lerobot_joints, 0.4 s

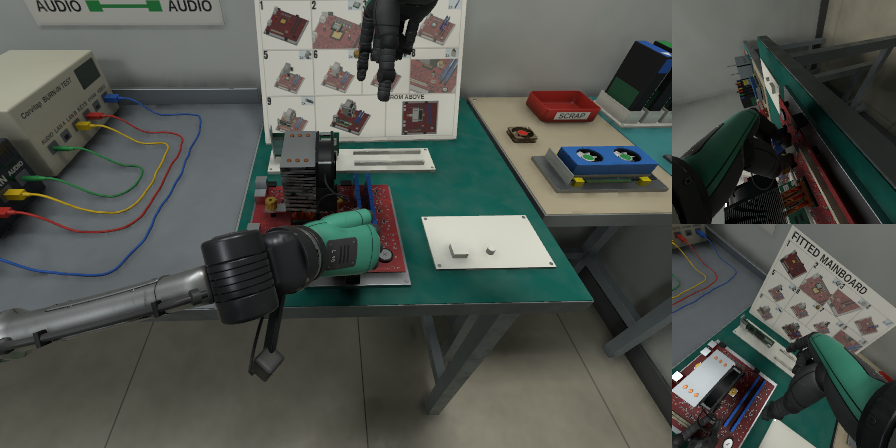R joints 115 27 -83 72 87 -79 40, 642 -62 213, -20 14 -97, 97 17 -18, 67, tips 15 -8 124, 15 103 125, 6 44 74, -10 41 66, -21 39 60. L joints 66 40 -73 128 20 -55 -21, 507 -21 43, 83 5 -56, -1 100 8, 1, tips 15 -35 124, 16 -56 126, 7 -45 63, -10 -43 56, -22 -41 51. Torso joints 160. Base. Camera 191 -2 401, 69 -2 -72, -2 -100 1
{"right_j1.pos": 115.4, "right_j2.pos": 27.4, "right_j3.pos": -82.5, "right_j4.pos": 72.1, "right_j5.pos": 87.2, "right_j6.pos": -78.7, "right_j7.pos": 40.2, "right_grip.pos": 69, "right_thumb_x.pos": 15.1, "right_thumb_y.pos": -8.5, "right_thumb_z.pos": 123.7, "right_index_x.pos": 14.7, "right_index_y.pos": 102.5, "right_index_z.pos": 124.6, "right_middle_x.pos": 6.0, "right_middle_y.pos": 43.9, "right_middle_z.pos": 74.2, "right_ring_x.pos": -9.7, "right_ring_y.pos": 40.7, "right_ring_z.pos": 65.7, "right_little_x.pos": -21.0, "right_little_y.pos": 39.2, "right_little_z.pos": 59.7, "left_j1.pos": 66.2, "left_j2.pos": 40.4, "left_j3.pos": -72.6, "left_j4.pos": 127.7, "left_j5.pos": 19.6, "left_j6.pos": -55.4, "left_j7.pos": -20.8, "left_grip.pos": 1, "left_thumb_x.pos": 14.6, "left_thumb_y.pos": -34.6, "left_thumb_z.pos": 124.2, "left_index_x.pos": 16.0, "left_index_y.pos": -55.8, "left_index_z.pos": 125.5, "left_middle_x.pos": 6.5, "left_middle_y.pos": -45.0, "left_middle_z.pos": 62.6, "left_ring_x.pos": -9.9, "left_ring_y.pos": -43.0, "left_ring_z.pos": 55.8, "left_little_x.pos": -21.8, "left_little_y.pos": -41.4, "left_little_z.pos": 51.1, "t1.pos": 160.1, "forward.pos": 0.0, "left.pos": 0.0, "turn_left.pos": 0.0}

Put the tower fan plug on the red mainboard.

{"right_j1.pos": 115.4, "right_j2.pos": 27.4, "right_j3.pos": -82.5, "right_j4.pos": 72.1, "right_j5.pos": 87.2, "right_j6.pos": -78.7, "right_j7.pos": 40.2, "right_grip.pos": 70, "right_thumb_x.pos": 14.8, "right_thumb_y.pos": -9.2, "right_thumb_z.pos": 123.5, "right_index_x.pos": 14.7, "right_index_y.pos": 102.5, "right_index_z.pos": 124.6, "right_middle_x.pos": 6.0, "right_middle_y.pos": 43.9, "right_middle_z.pos": 74.4, "right_ring_x.pos": -9.7, "right_ring_y.pos": 40.7, "right_ring_z.pos": 65.1, "right_little_x.pos": -21.7, "right_little_y.pos": 39.0, "right_little_z.pos": 59.0, "left_j1.pos": 57.5, "left_j2.pos": 43.7, "left_j3.pos": -71.4, "left_j4.pos": 130.0, "left_j5.pos": 2.5, "left_j6.pos": -47.0, "left_j7.pos": -14.3, "left_grip.pos": 0, "left_thumb_x.pos": 16.3, "left_thumb_y.pos": -44.2, "left_thumb_z.pos": 121.5, "left_index_x.pos": 17.1, "left_index_y.pos": -46.5, "left_index_z.pos": 122.2, "left_middle_x.pos": 6.5, "left_middle_y.pos": -45.0, "left_middle_z.pos": 63.1, "left_ring_x.pos": -10.1, "left_ring_y.pos": -42.4, "left_ring_z.pos": 55.9, "left_little_x.pos": -21.1, "left_little_y.pos": -40.6, "left_little_z.pos": 51.2, "t1.pos": 160.2, "forward.pos": 0.0, "left.pos": 0.0, "turn_left.pos": 0.0}
